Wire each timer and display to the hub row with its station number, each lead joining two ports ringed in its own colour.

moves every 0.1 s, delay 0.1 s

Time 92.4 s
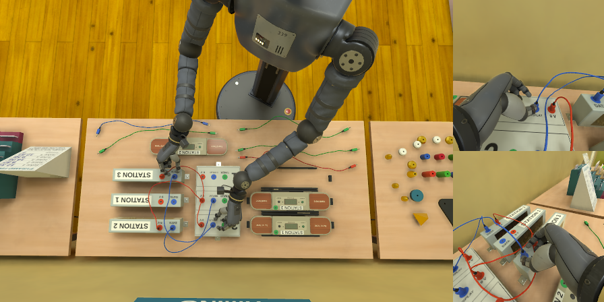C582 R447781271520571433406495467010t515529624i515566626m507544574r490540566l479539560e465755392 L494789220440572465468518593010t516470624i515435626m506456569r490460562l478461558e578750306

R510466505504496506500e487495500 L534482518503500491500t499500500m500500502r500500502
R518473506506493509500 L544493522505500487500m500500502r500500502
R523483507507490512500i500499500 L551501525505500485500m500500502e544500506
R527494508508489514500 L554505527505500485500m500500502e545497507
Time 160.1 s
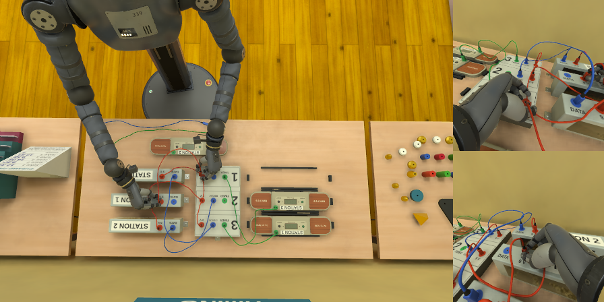C582 R431788240569571486499481402000t517538624i516557627m507545562r490543555l478542550e362752342 L473797270441571461450506587014t515473624i515433625m506457574r490460566l479461559e508757388

L502502502
L502503503
L503504503
L503504503
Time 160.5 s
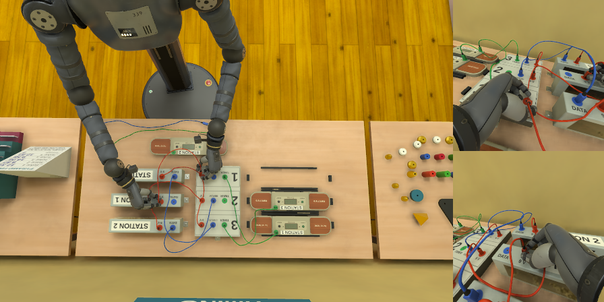C582 R431788240569571486499481402000t517538624i516557627m507545562r490543555l478542550e362752342 L474798270441571461450506587014t515473624i515433625m506457574r490460566l479461559e508757388

L502502502
L501501501
hold
hold
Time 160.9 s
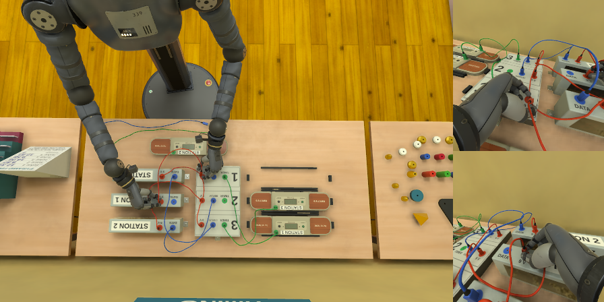C582 R431788240569571486499481402000t517538624i516557627m507545562r490543555l478542550e362752342 L475799271441571461450506587014t515473624i515433625m506457574r490460566l479461559e509757389

hold
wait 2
L500499501499504496500
L499499500497509492500
L499498499496513488500
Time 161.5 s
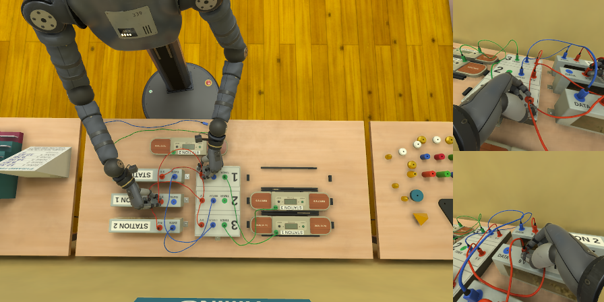C582 R431788240569571486499481402000t517538624i516557627m507545562r490543555l478542550e362752342 L475799271443573463455509589014t515473624i515433625m506457574r490460566l479461559e510757388

L499498499496516485500
L499498500496515487500
L500499500497511490500
L500499500498506495500
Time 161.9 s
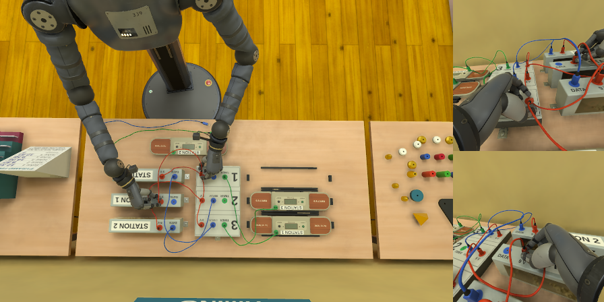C582 R431788240569571486499481402000t517538624i516557627m507545562r490543555l478542550e362752342 L475799271451582470477521595014t515473624i515433625m506457574r490460566l479461559e521752383

hold
hold
hold
hold
L500500500t500496500i500504500
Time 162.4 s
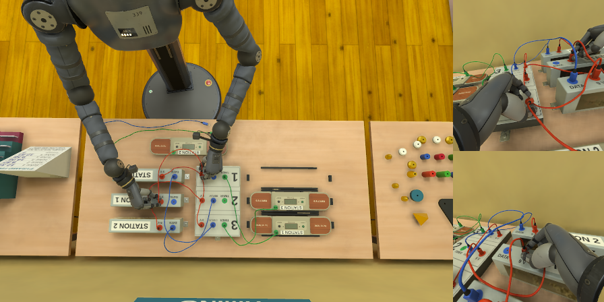C582 R431788240569571486499481402000t517538624i516557627m507545562r490543555l478542550e362752342 L475799271452583471481523595014t515473624i515433625m506457574r490460566l479461559e523750381

L500501499
Li500504500
L500500499t499497500i500504500
Lt499497500i500504500
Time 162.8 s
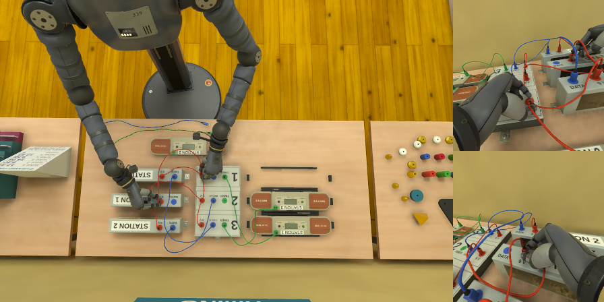C582 R431788240569571486499481402000t517538624i516557627m507545562r490543555l478542550e362752342 L475799271452583471481523595008t515470624i515437625m506457574r490460566l479461559e523750381

Lt500497500i501504500
Lt500496500i500505500
Lt501500500i500501500
Lt501489497i502512496m500500499r500500498l500500499
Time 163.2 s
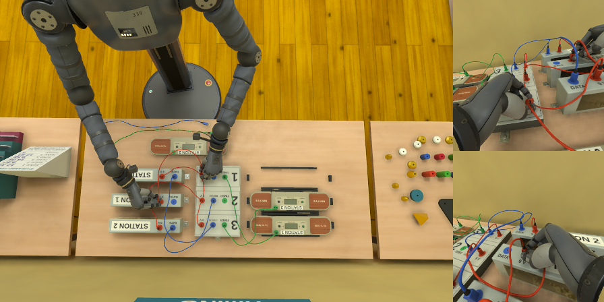C582 R431788240569571486499481402000t517538624i516557627m507545562r490543555l478542550e362752342 L475799270452582470481523595004t515467624i515440626m506457574r490460566l479461559e523750381

L500500501t502477491i504523490m500500497r500500497l500500497
Lt503470487i505529486l501500497
Li503528486m500500497r500500497
Lm500500497r500500497l501499498
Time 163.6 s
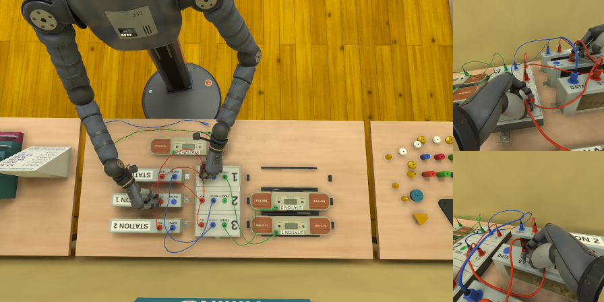C582 R431788240569571486499481402000t517538624i516557627m507545562r490543555l478542550e362752342 L475799270452582470481523595000t513462623i520442625m506457571r490460564l479461557e523750381

Lt506475489m500500497l500500498
Lm500500497r500500497l500500498
Lt506476490i504527487m500500497l500500498
L500499500t506478491i504525488m500500497r500499497l500499498
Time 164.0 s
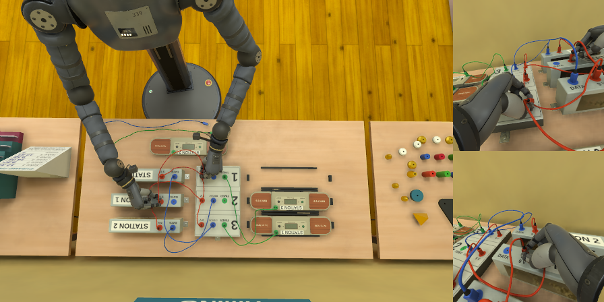C582 R431788240569571486499481402000t517538624i516557627m507545562r490543555l478542550e362752342 L475799270452582470481523595000t512463623i517442625m507456568r490460560l479461554e523750381

L500497500t505479492i503524490m500500497l500499498
L500494499502499498500t505480492i504523490m500500497r500499498
L501491497504498496500t504481493i504522491m500499498r500499498l500499499
L501491493508496492500l500499499
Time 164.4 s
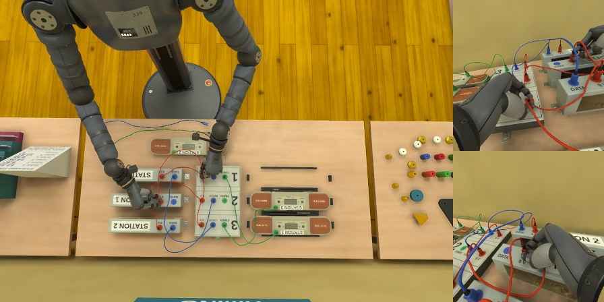C582 R431788240569571486499481402000t517538624i516557627m507545562r490543555l478542550e362752342 L475797270454584472481521596000t513463623i517442626m507456564r490459558l479459552e523750381

L501493489512494488500t504482493i504521491m500499499r499499499
L502494485514493485500r499499499
L502496485516492484500
L502496487515493485500t503482493e483492462
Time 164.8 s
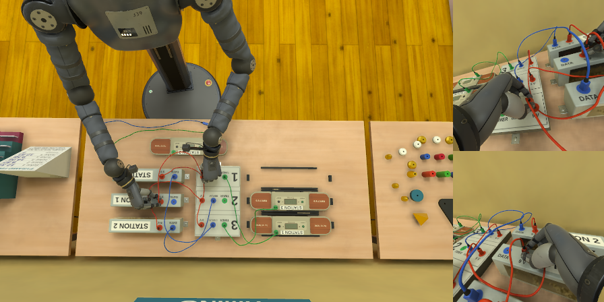C582 R431788240569571486499481402000t517538624i516557627m507545562r490543555l478542550e362752342 L477795265473595485474508596000t514463623i516442626m507455563r490458556l478459551e517751372

L502497488513494486500
L502500492509496490500
L501501496505498495500
L501501499502499498500t502483494
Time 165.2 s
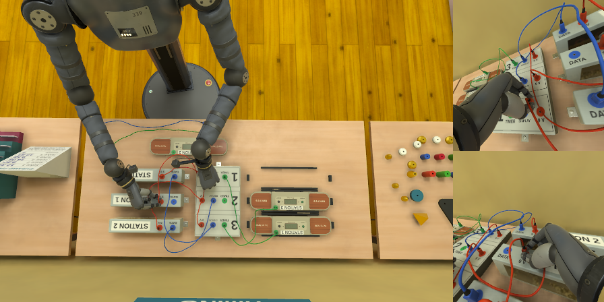C582 R431788240569571486499481402000t517538624i516557627m507545562r490543555l478542550e362752342 L478795262490599500467496594000t514463623i516442626m507455563r490457556l478459551e510747359

hold
hold
hold
hold
L502502500502500504500
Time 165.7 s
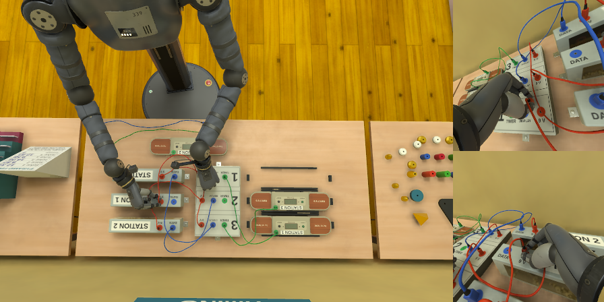C582 R431788240569571486499481402000t517538624i516557627m507545562r490543555l478542550e362752342 L478795261491600501467496594000t513463623i516442626m507455563r490457556l478459551e510747357

L502505500504500508500
L498504500503500507500
L493502501502500504500
L490501502
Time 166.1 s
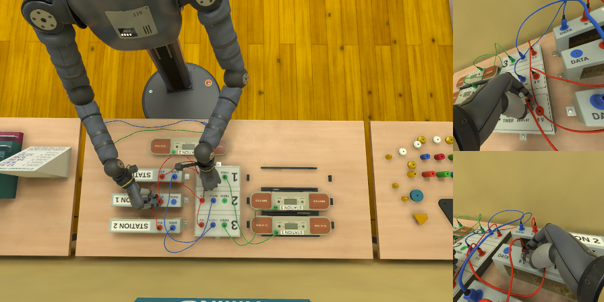C582 R431788240569571486500481402000t517538624i516557627m507545562r490543555l478542550e362752342 L478796261483598505467489594000t513463623i516442626m507455563r490457556l478459551e510747357

L487501502
L486500502
L487500501
L487500501
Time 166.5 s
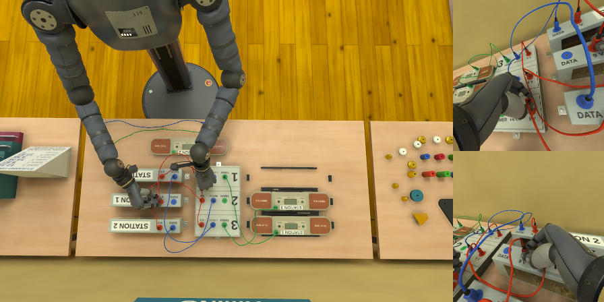C582 R431788240569571486499481402000t517538624i516557627m507545562r490543555l478542550e362752342 L473797262482598506467488594000t513463623i516442626m507455563r490457556l478459551e507747356

L486500502
L487500502
L489500502
L496498501
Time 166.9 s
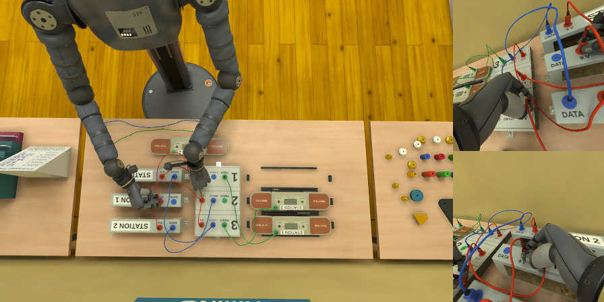C582 R431788240569571486499481402000t517538624i516557627m507545562r490543555l478542550e362752342 L467797262482598506467488594000t513463623i516442626m507455563r490457556l478459551e504748356

L504495500
L511493500
L514494503
L516497509
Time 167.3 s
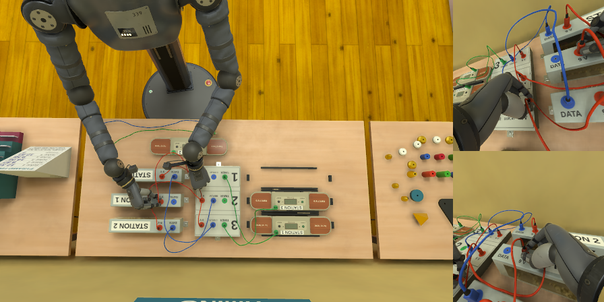C582 R431788240569571486500481402000t517538624i516557627m507545562r490543555l478542550e362752342 L468795263482598506467488594000t513463623i516442626m507455563r490457556l478459551e504748356

L517500512
L513501510
L508501505
L504500502
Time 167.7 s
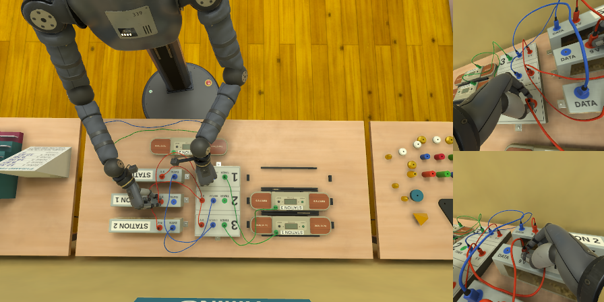C582 R431788240569571486499481402000t517538624i516557627m507545562r490543555l478542550e362752342 L474795267482598506467488594000t513463623i516442626m507455563r490457556l478459551e510749360

hold
hold
hold
hold
L498502500501500498500t503483494i503519492
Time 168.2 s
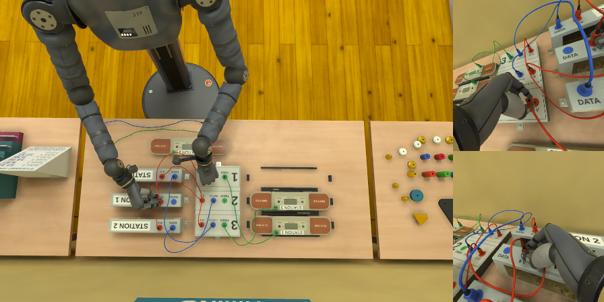C582 R431788240569571486500481402000t517538624i516557627m507545562r490543555l478542550e362752342 L475795267482598506467488594000t513463623i516442626m507455563r490457556l478459551e510749361

L497504499502500496500t503484495i503518493
L498504499t503485495
L500503500
L500504501i503517493
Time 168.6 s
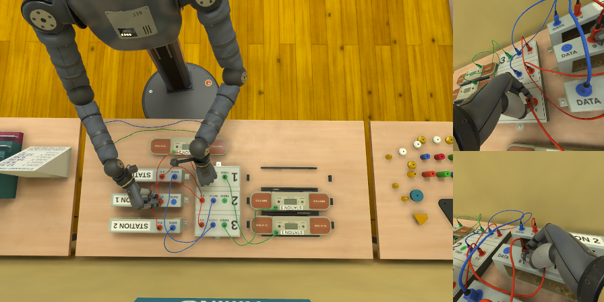C582 R431788240569571486500481402000t517538624i516557627m507545562r490543555l478542550e362752342 L475797267485599508467488594000t514463624i516442626m507455563r490457556l478459551e509748359

L500505500
L500505500t502486495
L500506500
hold
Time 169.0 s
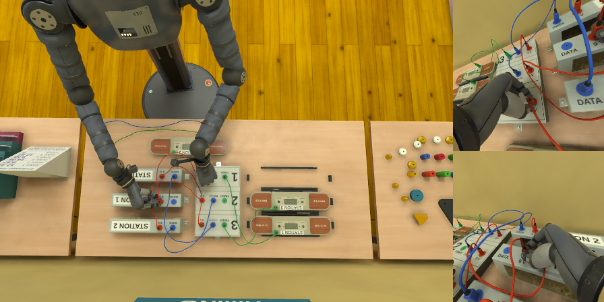C582 R431788240569571486499481402000t517538624i516557627m507545562r490543555l478542550e362752342 L475798267485599508467488594000t514464624i517442625m507455563r490457556l478459551e508749360

Li501515494
hold
hold
hold
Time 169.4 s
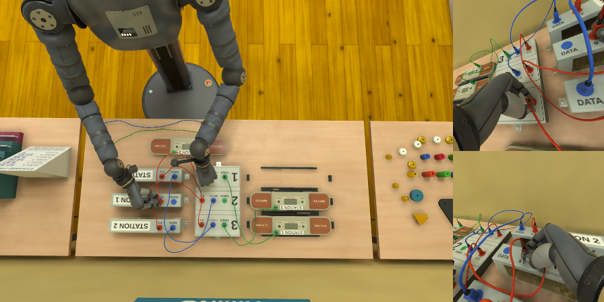C582 R431788240569571486499481402000t517538624i516557627m507545562r490543555l478542550e362752342 L475799266485599507467488594000t513464624i516443625m507455563r490457556l478459551e508749360

hold
hold
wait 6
L500504501t504482493i503518493
L499507501t505473489i505526488
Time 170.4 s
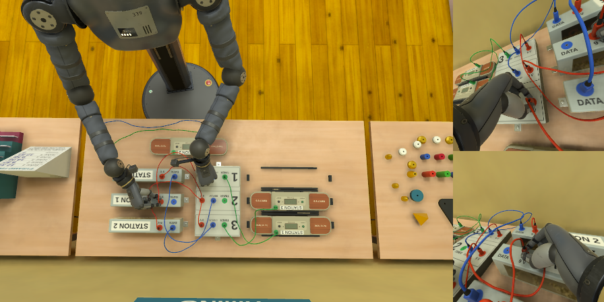C582 R431788240569571486499481402000t517538624i516557627m507545562r490543555l478542550e362752342 L475799266485599507467488594000t513464624i516443625m507455563r490457556l478459551e508749360

L499508502500500500500t505472488i505527487
L500509502e502501501
Lt505472487e502500500
hold
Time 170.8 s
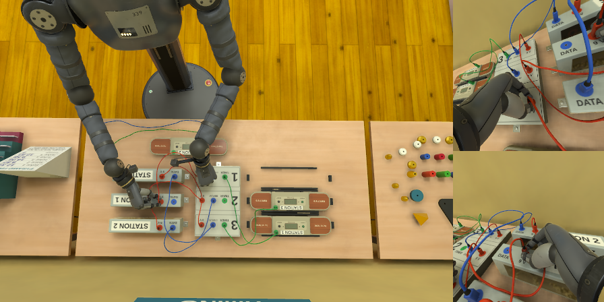C582 R431788240569571486499481402000t517538624i516558627m507545562r490543555l478542550e362752342 L474800266485599506467489594000t513464624i517444625m507455563r490457556l478459551e508749359

L500508503
hold
hold
hold
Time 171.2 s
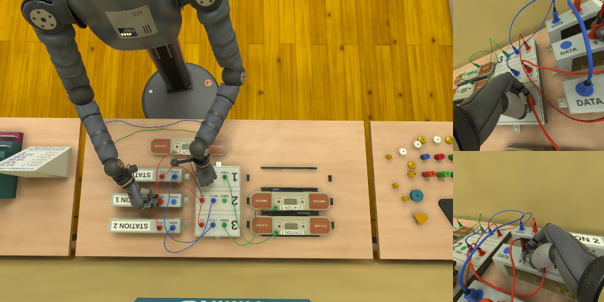C582 R431788240569571486499481402000t517538624i516558627m507545562r490543555l478542550e362752342 L474800266485599506467489594000t511463623i517444625m507455563r490457556l478459551e508749359

Lt510473488
hold
hold
hold
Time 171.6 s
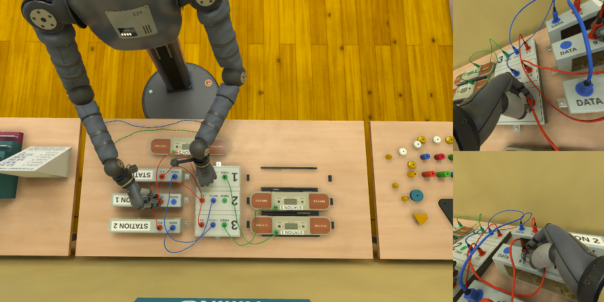C582 R431788240569571486499481402000t517538624i516558627m507545562r490543555l478542550e362752342 L474800266485599506467489594000t510463623i517444625m507455563r490457556l478459551e508749359

hold
hold
Lt511472487
hold
L501508503500500499500
